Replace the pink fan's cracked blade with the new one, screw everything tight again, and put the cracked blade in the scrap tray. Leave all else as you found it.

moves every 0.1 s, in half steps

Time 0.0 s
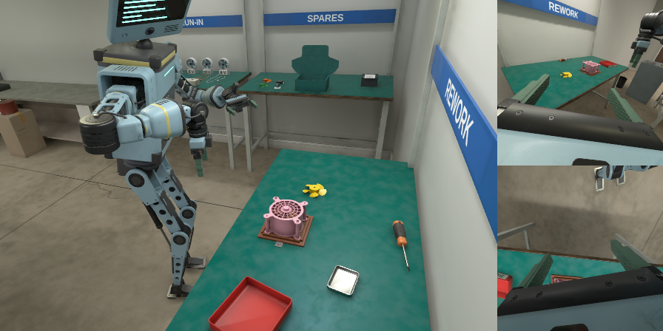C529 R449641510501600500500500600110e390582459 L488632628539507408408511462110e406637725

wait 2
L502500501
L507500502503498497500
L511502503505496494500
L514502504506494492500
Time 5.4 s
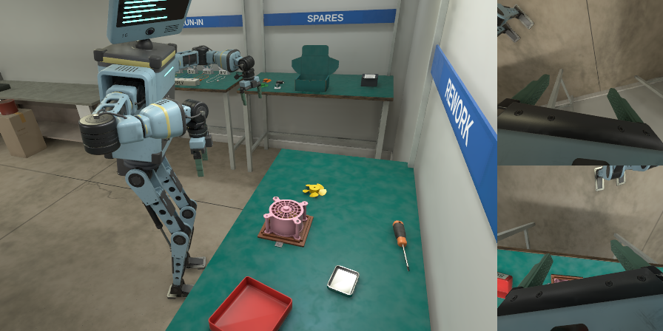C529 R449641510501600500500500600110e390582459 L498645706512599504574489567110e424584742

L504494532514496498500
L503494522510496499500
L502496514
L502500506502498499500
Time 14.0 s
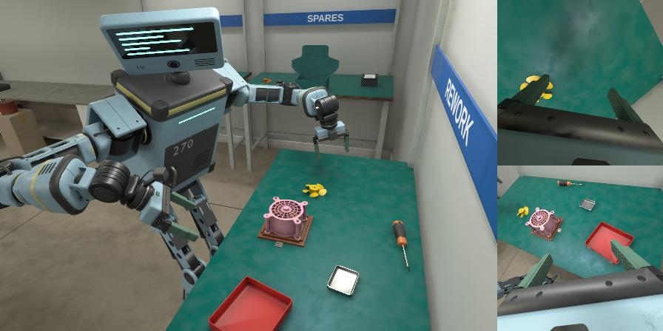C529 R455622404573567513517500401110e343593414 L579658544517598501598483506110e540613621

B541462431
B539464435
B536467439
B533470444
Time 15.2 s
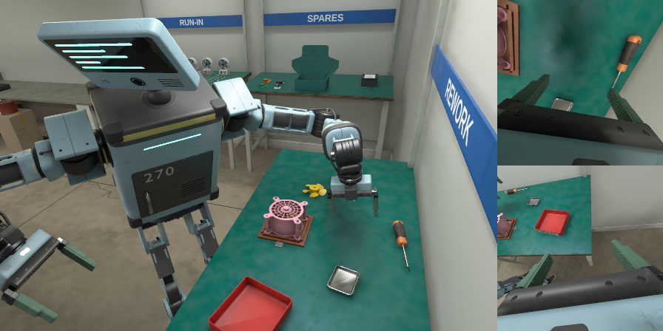C529 R408623360573567487482500402110e303593408 L571658449517598495594482472110e562613528

hold
hold
hold
hold
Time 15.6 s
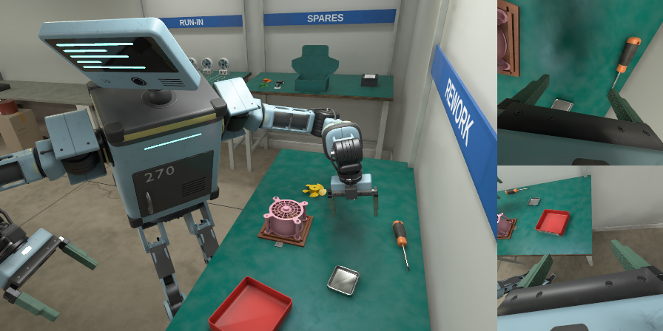C529 R408623360573567487482500402110e303593408 L571658449517598495594482472110e562613528

hold
hold
L541508496500500500476
L582516494500500500460
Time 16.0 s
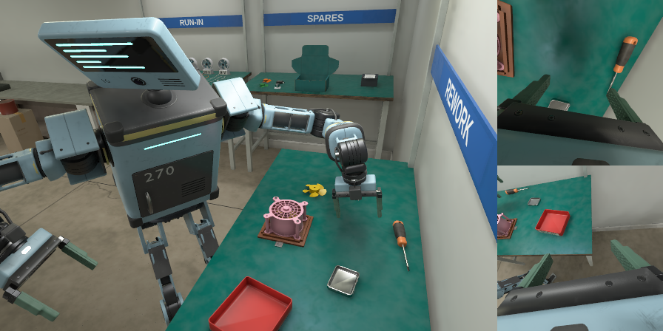C529 R408622360573567487482500402110e303593408 L577659449517598495594482472100e562613528

L600520492500498500460
L600520491500498500460
L595524488500500500469
L587530484499500498480
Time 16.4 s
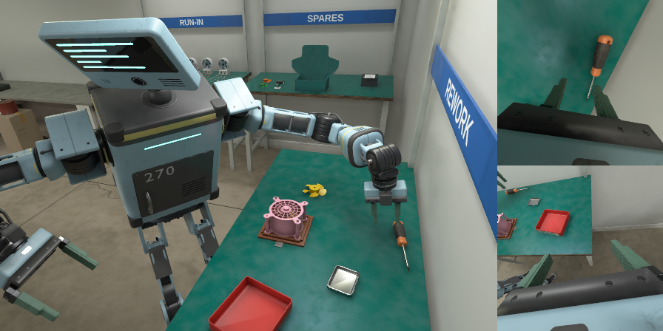C529 R408622360573567487482500402110e303593408 L597664446516599495595484472044e562615522

L577538479
L564540478
L538526486
hold
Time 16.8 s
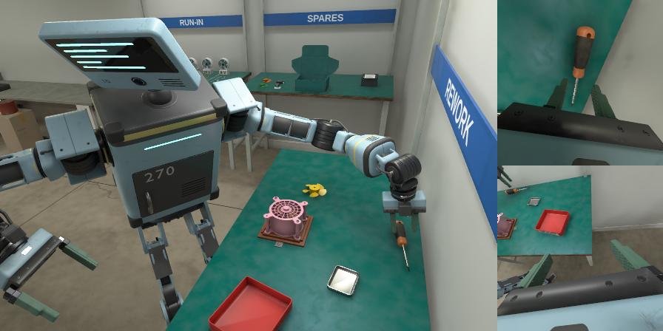C529 R408623360573567487482500402110e303594408 L608670443516599495595483473044e561618513

L502500499
hold
hold
L501528498500496500500
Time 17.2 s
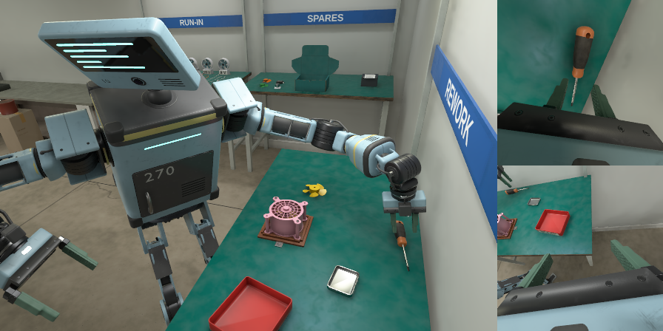C529 R408622360573567487482500402110e303593408 L609671443517598495595482473044e561618513

L504552499500492500500
L502558501500492500500
L504548501500494500500
L504542499
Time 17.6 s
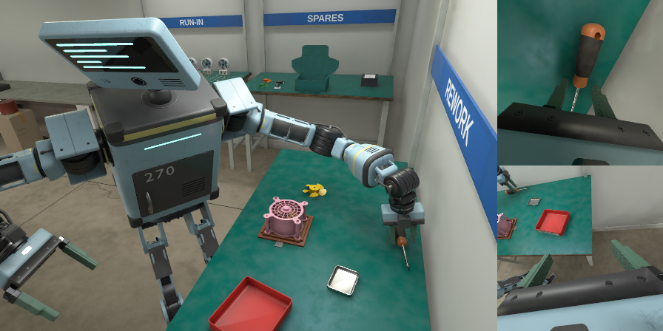C529 R408622360573567487482500402110e303593408 L609683443517599497596483478044e560622511

L506532498
L504516499
hold
L500504500
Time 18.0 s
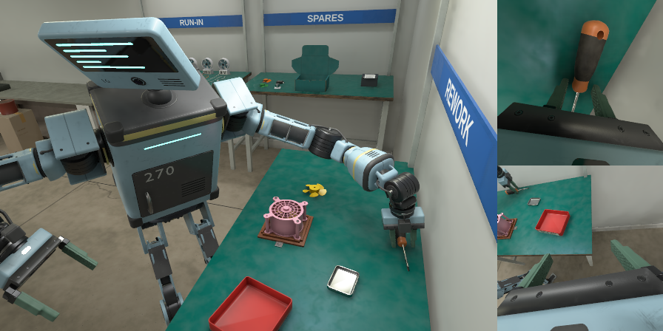C529 R408622360573567487482500402110e303593408 L610685443517598496596483478044e559624509

L500504500500500500460
L500504500500500500460
L502502499500500500464
hold
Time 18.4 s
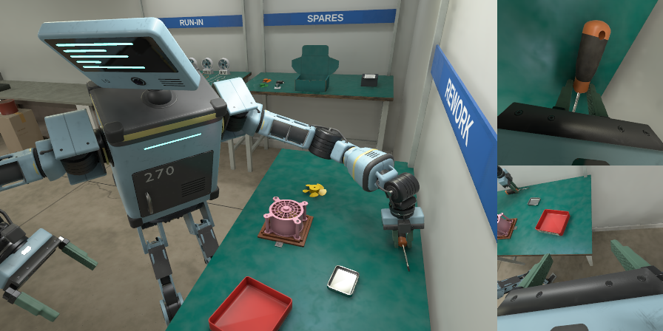C529 R408622360573567487482500402110e303594408 L610686443516599497596483478027e559624509

hold
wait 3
R516500499509504495497 L489466499
R534502500517508493493 L474434496
R542502502520510492500 L449430478
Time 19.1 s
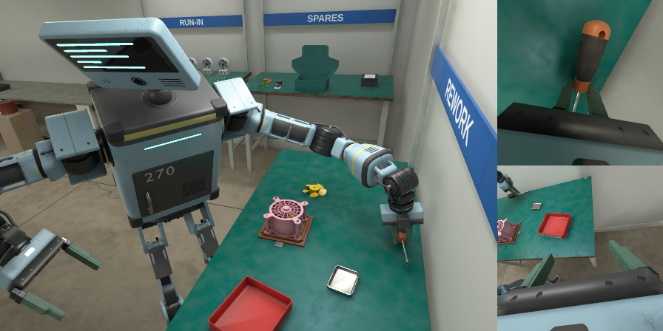C529 R411623360575566489480507402103e305596405 L607679442517598496596483478027e560622511

R540502502520510492497 L425450460500502500500
R540502502520508492500 L420464456501518502500
R540500502519508492497 L430470463504538505500
R541500504519508494500 L438476469504556507500
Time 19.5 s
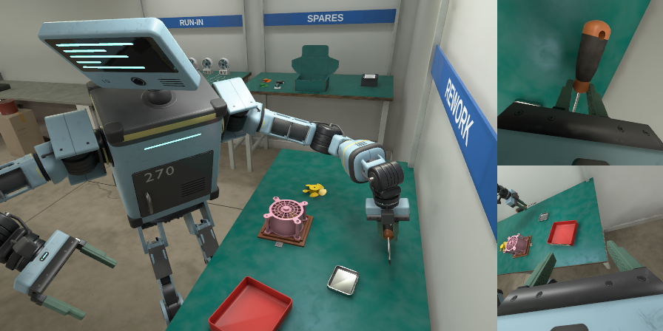C529 R420623360578562493474523406097e310602399 L592670434515599495592484465027e560620510

R542500506517508495497 L443478471502566506500
R540498507517506495500 L446478473502570506500
R540496507517506495497 L446478475501570504500e504488493
R540498507518506497500 L446480473499570504500
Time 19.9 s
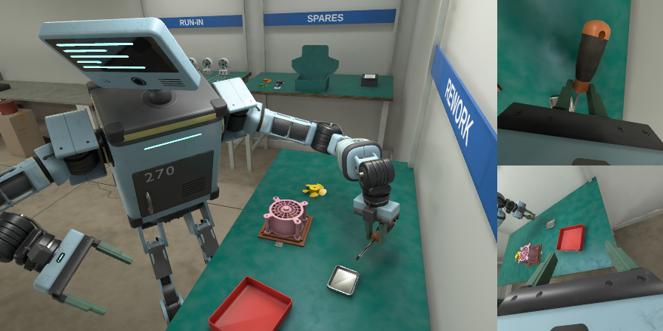C529 R429622362580560498471536411091e316607394 L580665428508599491564488424027e561619508

R538498509518506497500 L446480475497572503500
R539496511516506497500 L446478473495572504500
R539498511516506497495 L446480473494570502500
R539496511516504497500 L446480473494570500500
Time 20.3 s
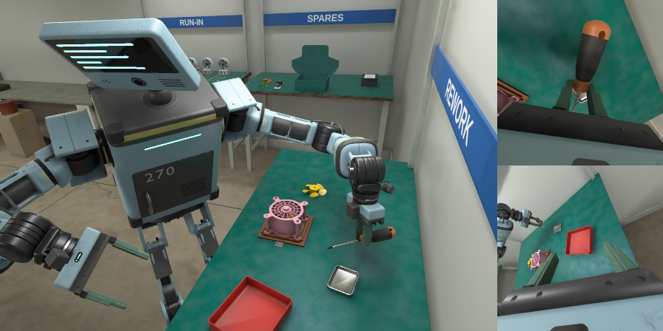C529 R437622364581558502468548418086e323610389 L568661422499599486517486402027e561618506

R537496512516504497497 L446480475491570499500
R537496512516504499500 L446478475491570499500
R538496514515504500497 L446478473489572499500
R538496514515504500500e531502484 L444480473489570497500
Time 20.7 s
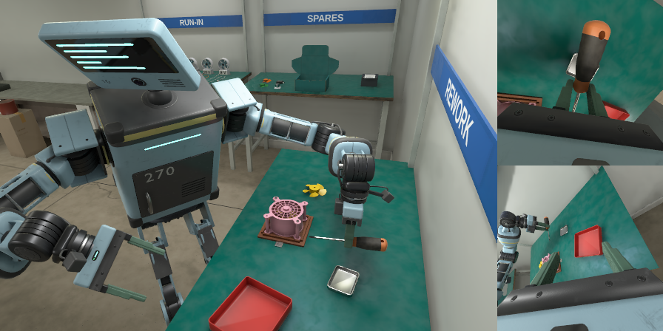C529 R445621366582557506466557425080e330613385 L556656417492598481465480408027e560618502

R536496514515504500500 L446480475486570496500
R536494516515504500500 L446478473484570496500
R537498518515504502495 L446482473484568496500
R536494516513504502500 L446480473482568495500
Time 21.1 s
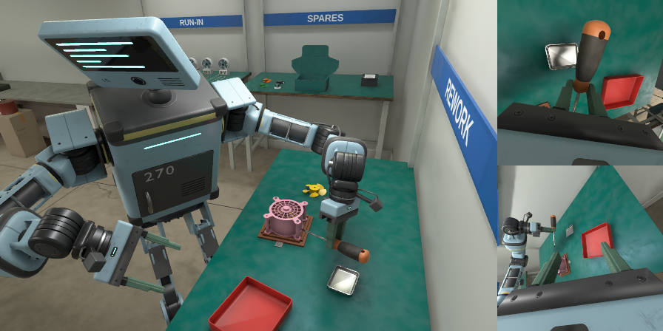C529 R453620369582556510464565433075e337614382 L545652411484596477425473440027e559618498

R534494517513504500500 L446480473481568493500
R533496519513504500500 L446480475479568492500
R533496519513504502495 L444480475477568492500
R533494519513504502500 L446478475476566491500
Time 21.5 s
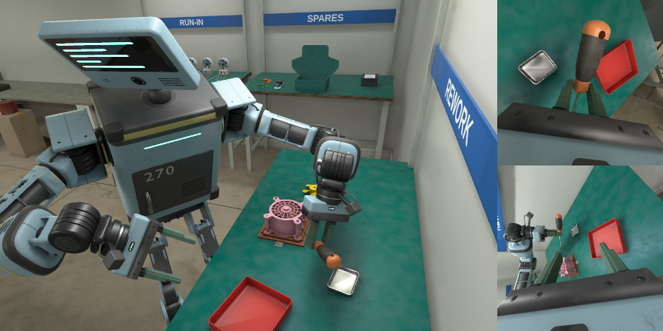C529 R460619373582556513461571441070e344615379 L533648406476593473405472489027e558618494

R536494521511504503500 L446478473476566491500
R533496519511502503500 L446478473474566489500
R534494521511502503495 L446480473472564490500
R532494522511504503500 L446480473471564488500
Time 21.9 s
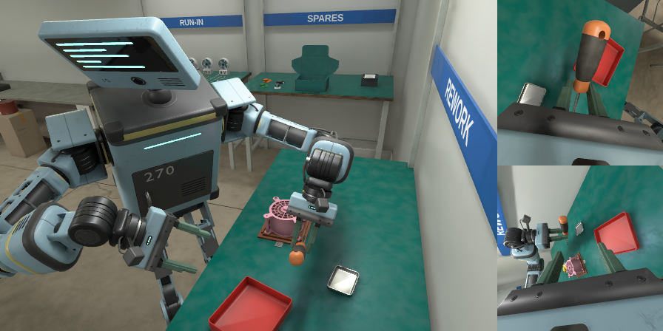C529 R468618377581556516459575449065e352615377 L521643400469590468410483540027e555618488

R532494524512504505500 L444478475471564486500
R530496522512504505500 L444478475469562487500
R530494522511504503495 L446480475469562487500
R530496524509504503500 L446480473466562485500
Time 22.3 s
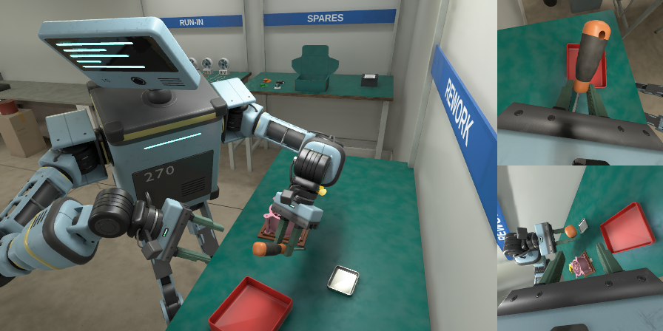C529 R474617382580557519455578457060e359614375 L509639394462585465438504578027e553619482

R528496523509502503500 L451480475467556487500
R519496513e519490494 L468486485479534492500
R506498505502500501500e505492496
R500500500
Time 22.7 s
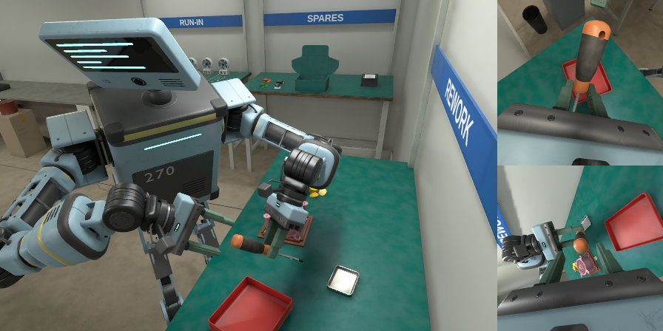C529 R478616385579557521453579461060e364613374 L502636390458582462461521590027e551620478

L502500501500500500500
hold
hold
B500500501
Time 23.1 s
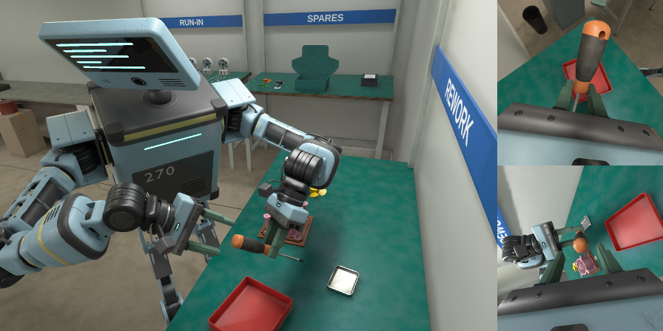C529 R478616385579557521453579461060e364613374 L502636391457582462461521590027e551620478

B498503508
B496508522
B493513539
B490517553
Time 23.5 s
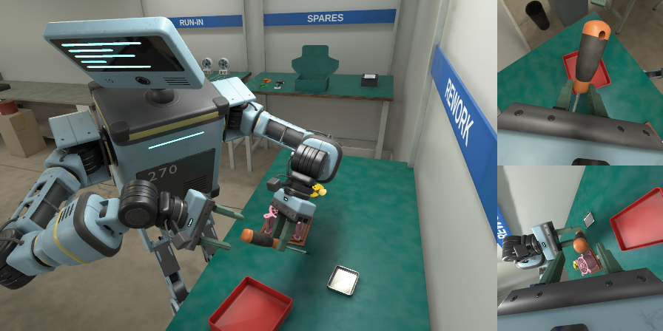C529 R486616391578557526456579458060e373613374 L510636398460582460456521587027e553620489

B488520563
L499498502 B486522568
B486522570
B487521568
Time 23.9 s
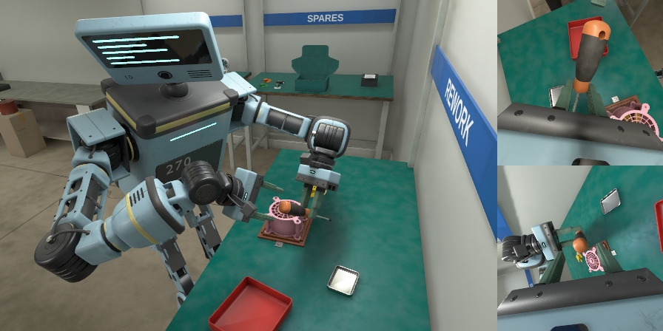C529 R511616416571557541465579450060e403613376 L533636428469582452439521577027e557620525

B488519562
B490516551
B493512538
L499500496502500499500 B496507522
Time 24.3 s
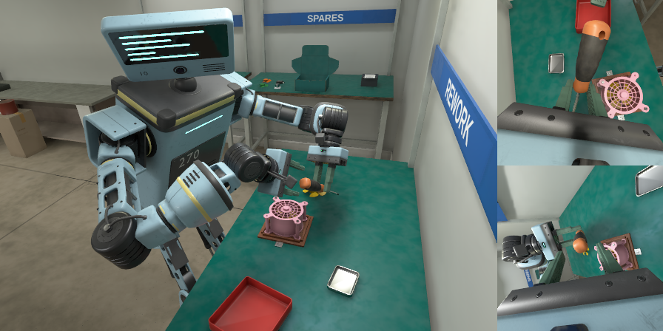C529 R527616440564557551473579445060e426613382 L546636454476582448428521566027e555620554

L499500496
hold
hold
hold
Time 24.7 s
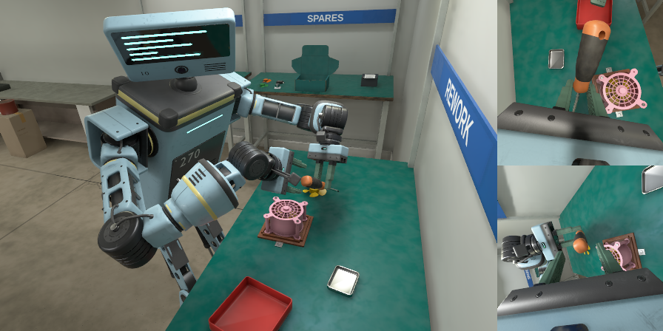C529 R527616441563557552474579445060e428613383 L547636456477583449427521566027e554619555

hold
hold
hold
R517518520498500501500
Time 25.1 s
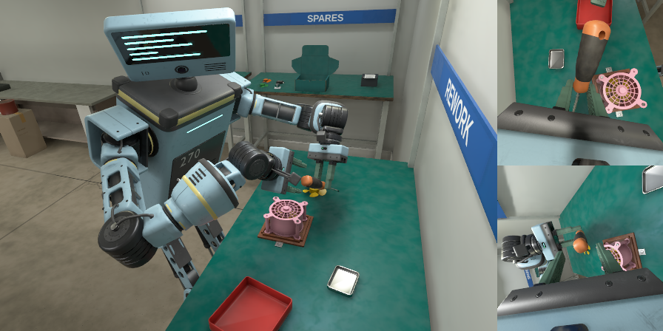C529 R528616441563557552474579445060e428613383 L547636456477583448427521565027e554619556

R535538539497500503500
R543546545
R543542539
R541542538
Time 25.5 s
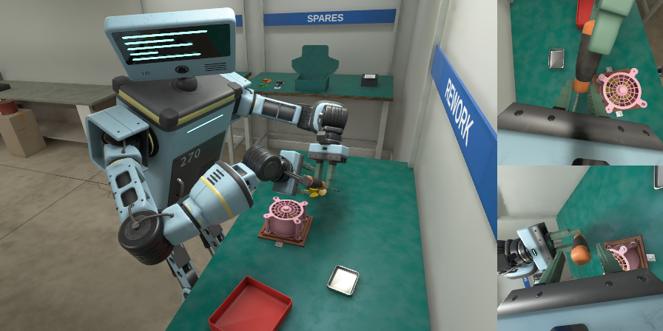C529 R536625449562559551472578444060e437617388 L547636456477583448427521565027e554619556

R538538534
R523522520
R509508508
hold
